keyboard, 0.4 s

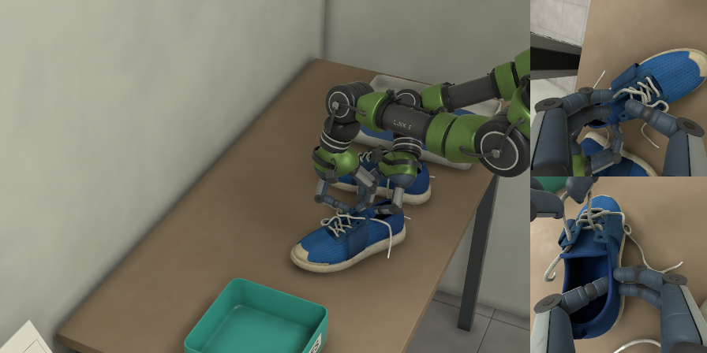R 202 1159 1464, -58 75 -32, -48 0 88, 1, tips 0 -14 127, 12 3 127, -12 6 128. L 168 1101 1395, 35 91 -23, -90 39 19, 15, tips 0 17 129, 12 -15 130, -12 -15 130. Base. Camera 1213, -1 59 81, 100 1 0

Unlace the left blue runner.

R> x1 L> d8 f21 s7 e2
